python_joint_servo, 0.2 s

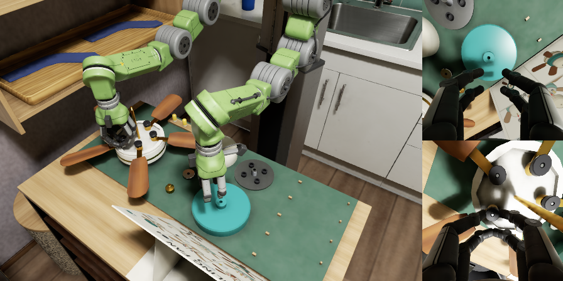R joints -20 47 12 46 131 133 7, 638 2 108, -1 0 -100, -81 58 0, 17, tips 18 -16 145, 18 17 145, -18 5 140, -18 -4 140. L joints 18 3 69 41 118 150 -14, 534 349 139, 0 0 -100, 40 92 0, 31, tips 19 23 146, 18 -23 147, -18 -24 147, -18 23 146. Torso joints 743. Base. Camera 812 760 786, -41 -59 -69, -81 59 -3
right.servo_j([-0.343, 0.820, 0.206, 0.805, 2.290, 2.315, 0.114])
right.gripper.move(0.017)
right.move_thumb(0.018, -0.016, 0.145)
right.move_index(0.018, 0.017, 0.145)
right.move_middle(-0.018, 0.005, 0.140)
right.move_ring(-0.018, -0.004, 0.140)
left.servo_j([0.321, 0.059, 1.203, 0.719, 2.061, 2.618, -0.242])
left.gripper.move(0.031)
left.move_thumb(0.019, 0.023, 0.146)
left.move_index(0.018, -0.023, 0.147)
left.move_middle(-0.018, -0.024, 0.147)
left.move_ring(-0.018, 0.023, 0.146)
torso.move(0.743)
base.move(0.000, 0.000, 0.000)

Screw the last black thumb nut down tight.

right.servo_j([-0.339, 0.839, 0.182, 0.806, 2.292, 2.313, 0.261])
right.gripper.move(0.002)
right.move_thumb(0.018, 0.020, 0.121)
right.move_index(0.018, -0.033, 0.107)
right.move_middle(-0.018, -0.031, 0.113)
right.move_ring(-0.018, 0.031, 0.112)
left.servo_j([0.322, 0.057, 1.204, 0.720, 2.061, 2.619, -0.243])
left.move_thumb(0.019, 0.024, 0.147)
left.move_middle(-0.018, -0.023, 0.147)
